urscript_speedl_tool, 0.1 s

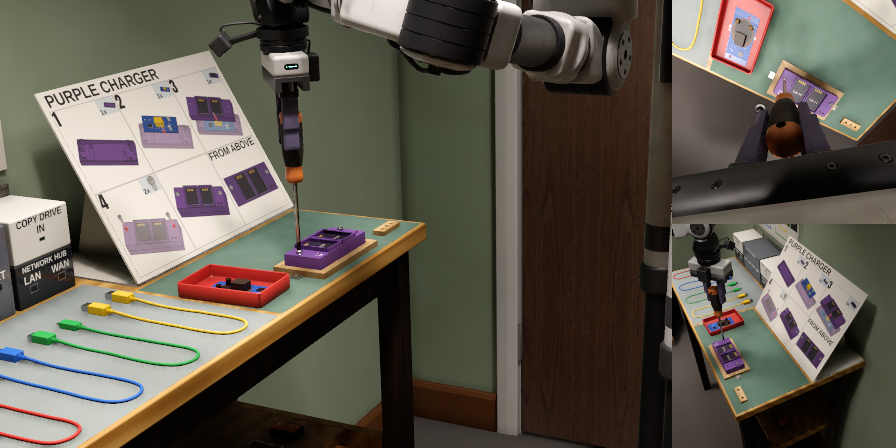R -80 324 1504, 0 100 1, -21 -1 98, 32. Camera 518, -1 29 96, 100 5 0

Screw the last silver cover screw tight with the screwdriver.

speedl(in_tool([0.000, 0.009, 0.000, 0.00, 0.00, 2.14]), a=5)
rq_move(205)
